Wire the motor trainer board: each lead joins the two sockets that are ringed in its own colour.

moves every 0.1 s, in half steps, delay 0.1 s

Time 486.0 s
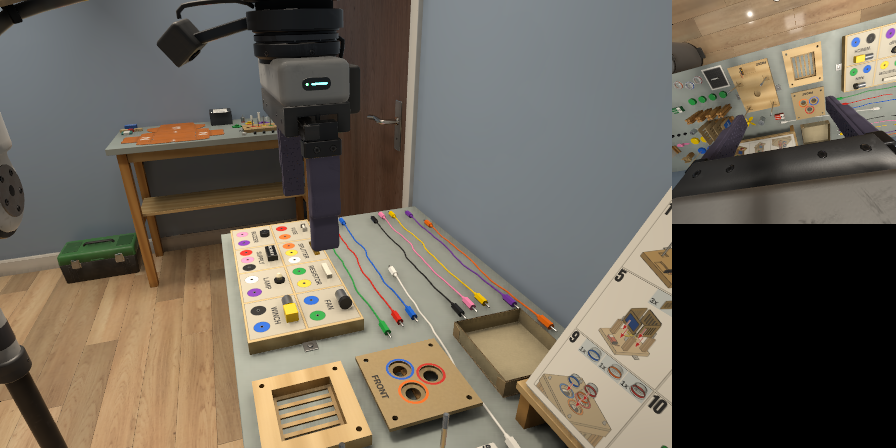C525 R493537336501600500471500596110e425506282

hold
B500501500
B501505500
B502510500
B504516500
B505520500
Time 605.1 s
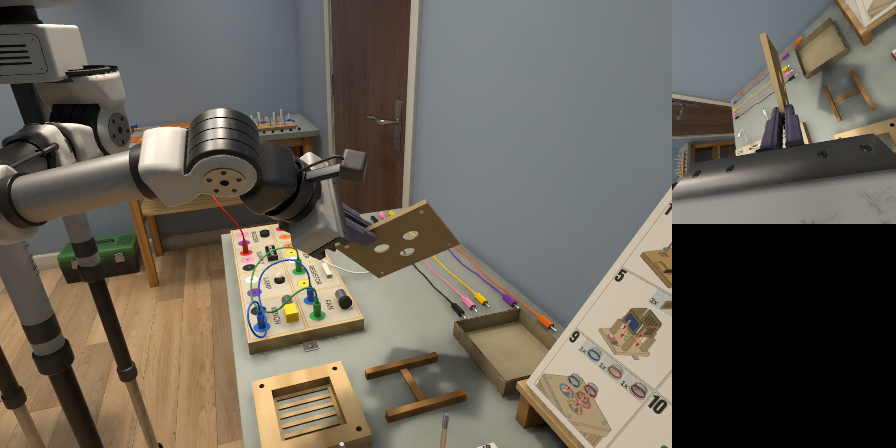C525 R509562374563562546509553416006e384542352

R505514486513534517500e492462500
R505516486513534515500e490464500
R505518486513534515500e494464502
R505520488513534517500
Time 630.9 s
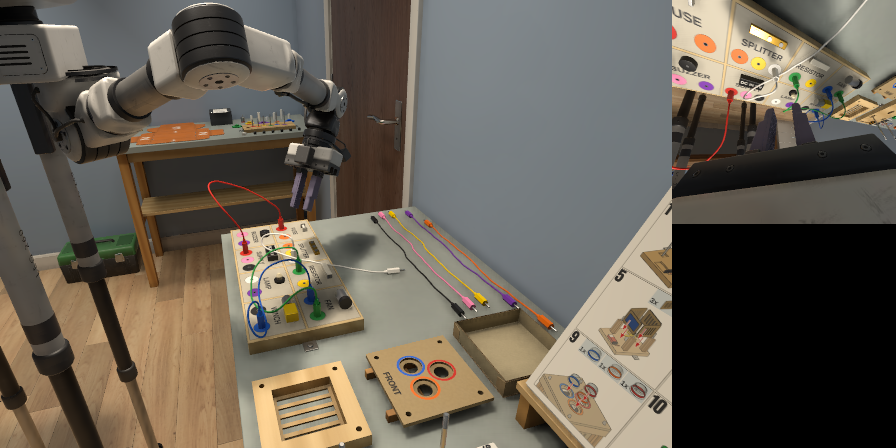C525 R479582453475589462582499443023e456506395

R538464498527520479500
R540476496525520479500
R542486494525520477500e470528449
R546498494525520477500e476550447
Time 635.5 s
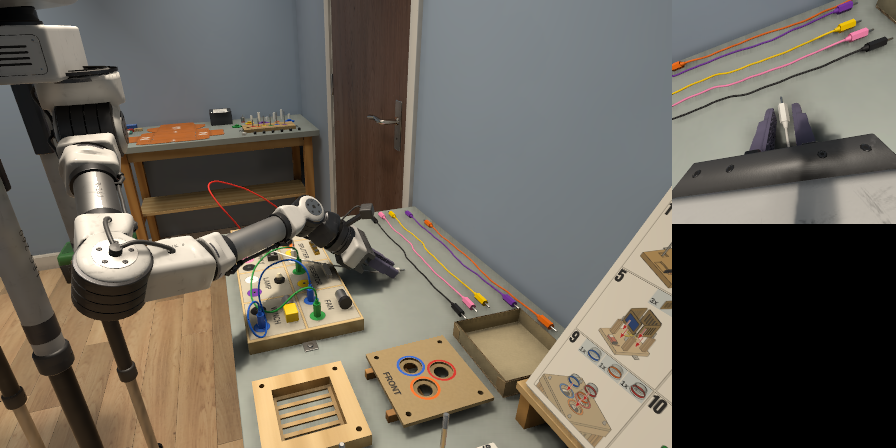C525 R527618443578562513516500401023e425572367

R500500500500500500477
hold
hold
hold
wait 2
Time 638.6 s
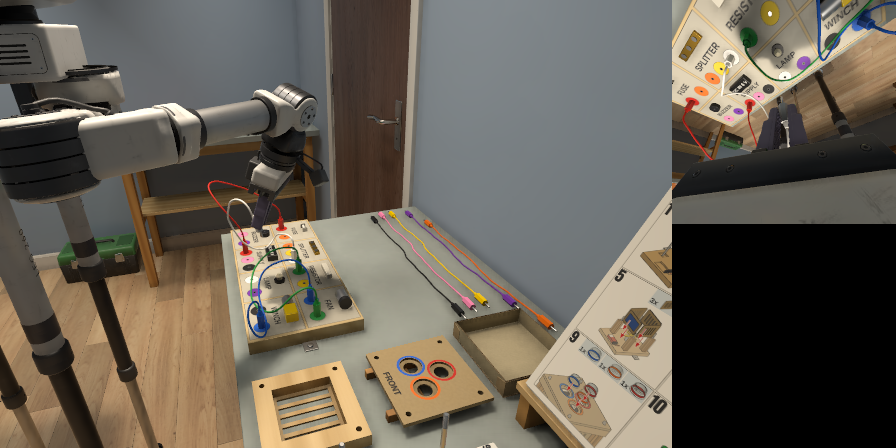C525 R458587431459591508482500402012e422533359

R480566497505506528500e514514505
R488566499505504516500e514512507
R494552500502502506500e506514502
R498538500e502520500
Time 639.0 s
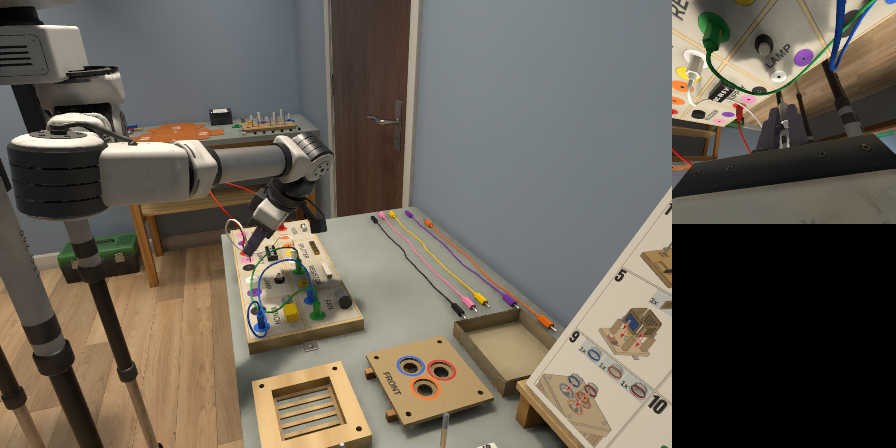C525 R454601430444582513477500403012e424537360

R500520500
R500510500
hold
hold
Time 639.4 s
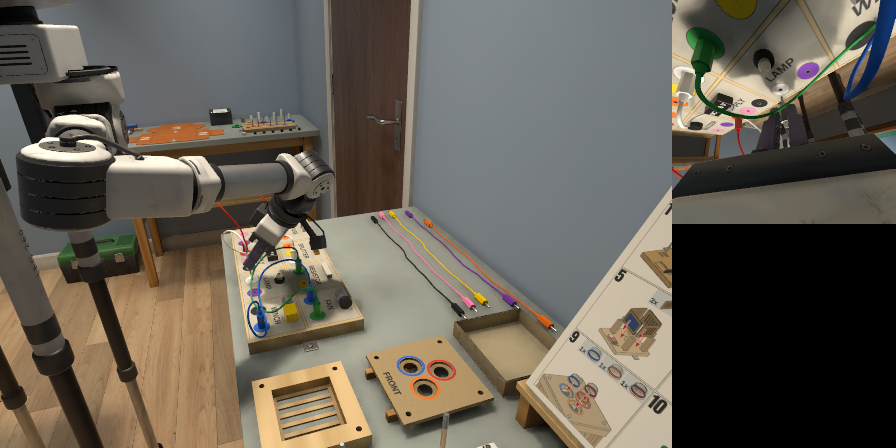C525 R454605430444582513477500403012e424538360

hold
R500502500
R500506500
R500510500
R500512500
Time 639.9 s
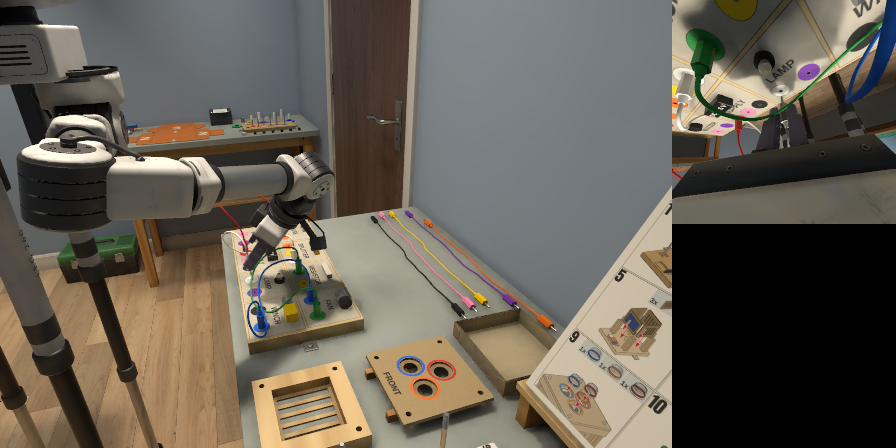C525 R454605430444582513477500403012e425539360

R500512500
R500512500
R500512500
R500512500
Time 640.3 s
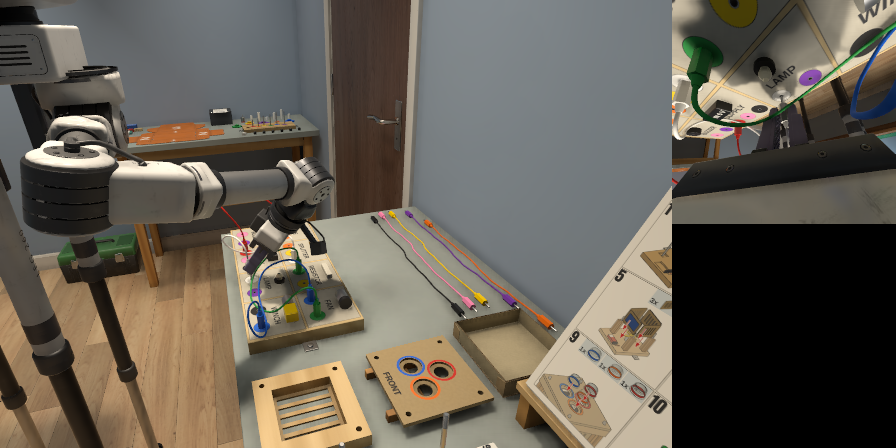C525 R454608430444582513477500403012e425540360

R500514500
R500516500
R500518500
R500520500
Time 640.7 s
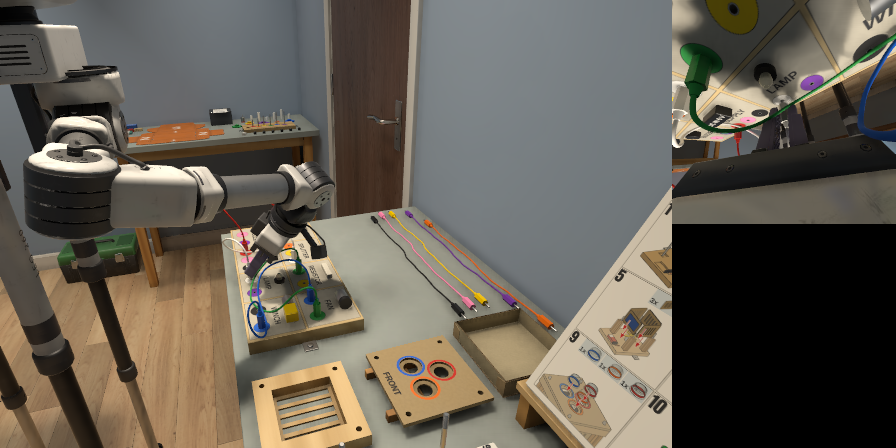C525 R454609430444581514477500403012e425541361

R498522500
R500500500500500500500
R500498500
hold
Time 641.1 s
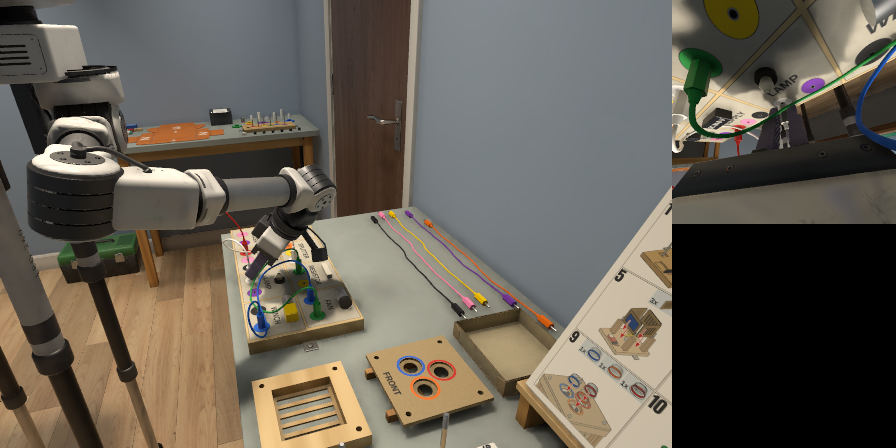C525 R454610430443581514477500403012e425541361

hold
hold
hold
R498498500498500498500
R498500500
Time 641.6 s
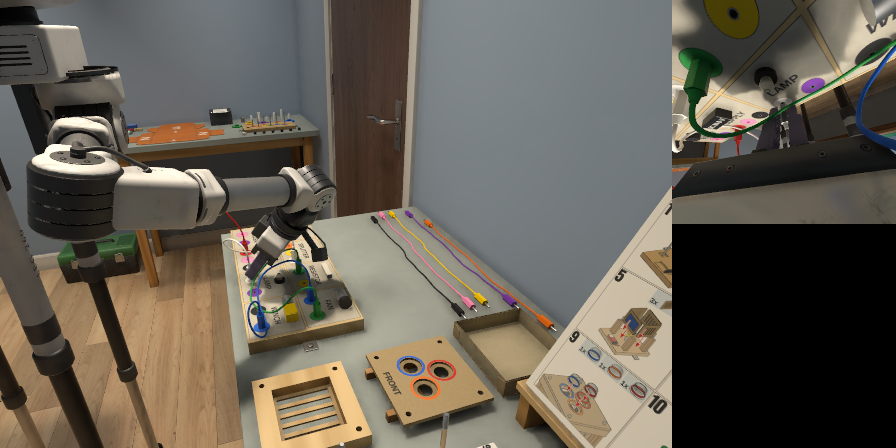C525 R454610430443581514477500403012e425541361

hold
hold
R500504500
R500508500
R498512500
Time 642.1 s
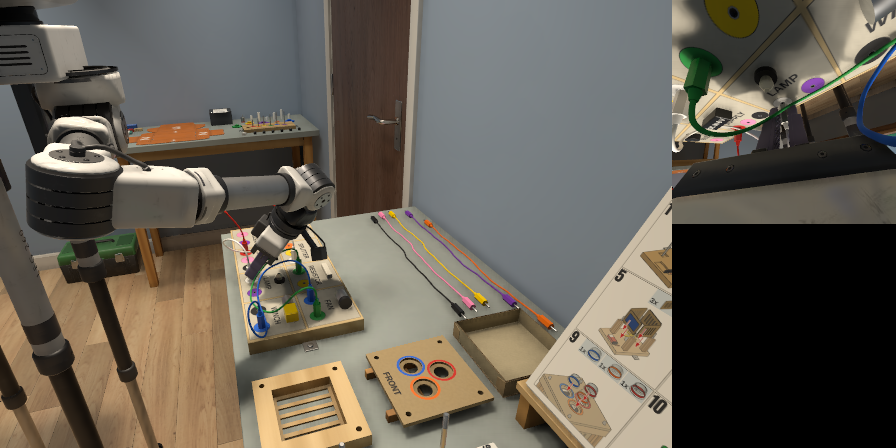C525 R454610430444582513477500403012e426541361

R498518500
R498522500
R498528500
R498530500
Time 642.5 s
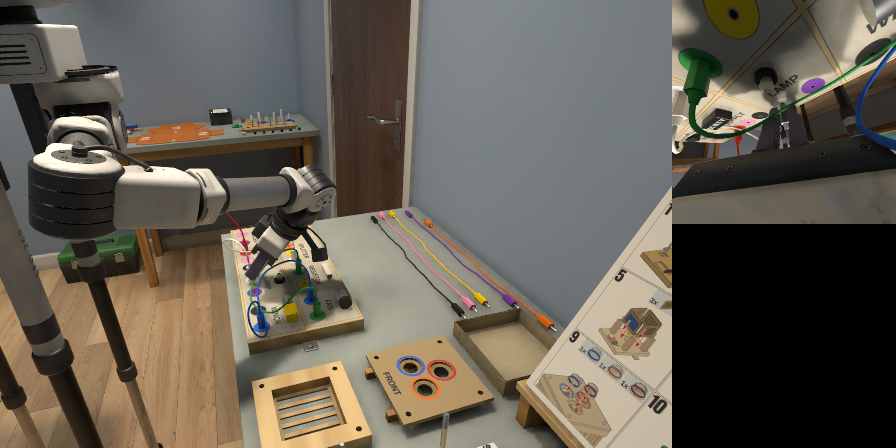C525 R454611430443581513477500403012e426542361

R498530500
R498530500
R502502500500500500500
R500498500500500498500
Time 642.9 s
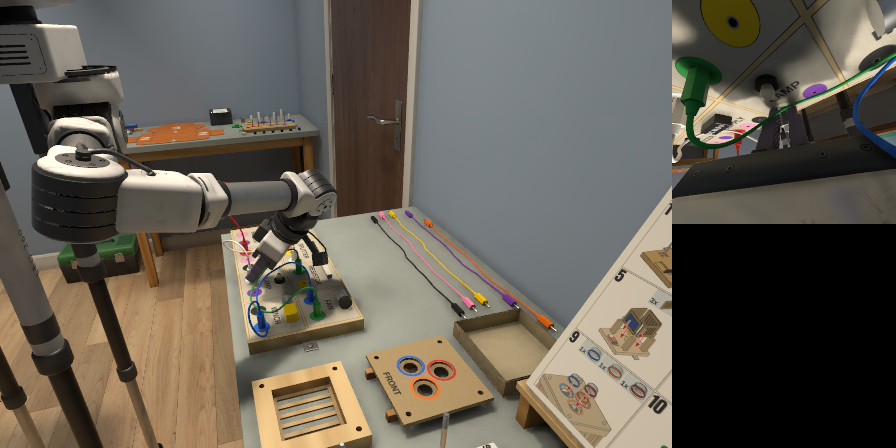C525 R454612430443581513478500403012e426542361

hold
hold
hold
hold
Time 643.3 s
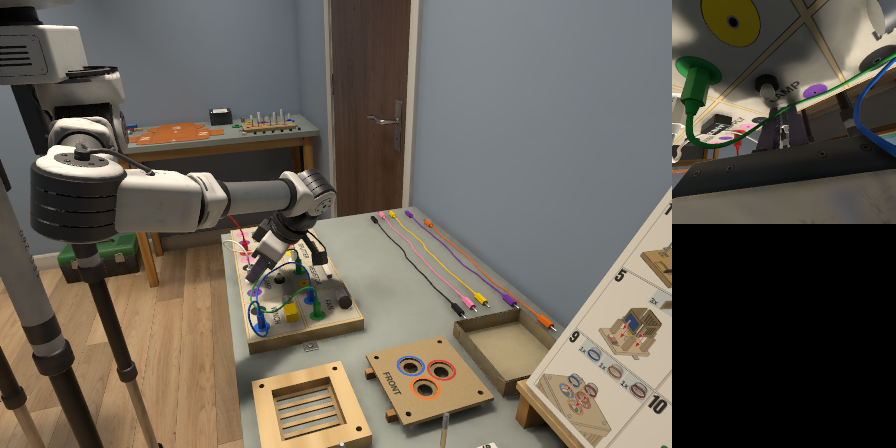C525 R454612430443581513477500403012e426542361

hold
R498500500
R498502500500500498500
hold
hold
hold
R498502500500500500511
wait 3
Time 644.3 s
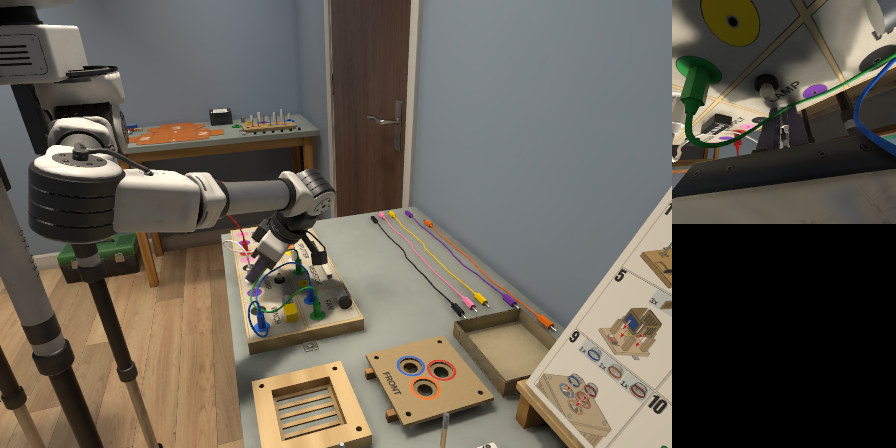C525 R454612430444582514477501403012e425542361

hold
hold
R500498500
R504476498
R510450500
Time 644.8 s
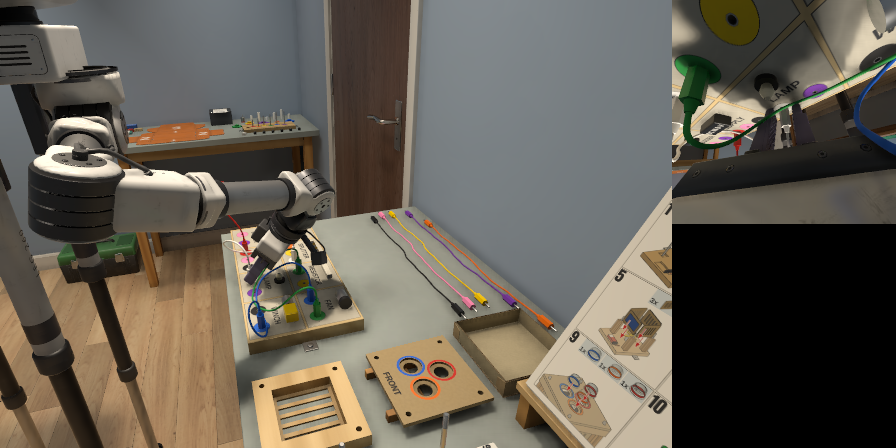C525 R454612430444582513477500403023e425541361

R518420501
R522404505498498498500
R524410509498486490500
R525428515497474482500
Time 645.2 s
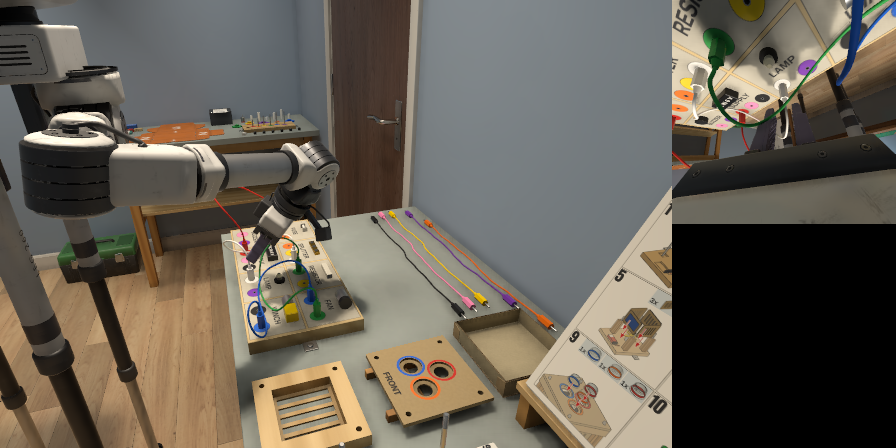C525 R458595431445583512479500402023e427530362

R525444519497468478500e523466517
R527452523499468478500
R529460525501468478500
R533466529501468476500
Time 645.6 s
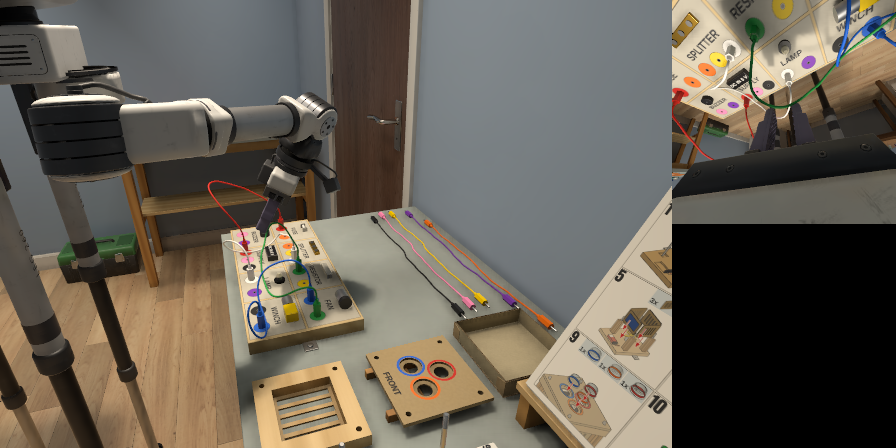C525 R463584435457590500501500400023e432524366

R536474534503468476500
R536480538505468478500
R538486542507468478500
R540492544507468478500
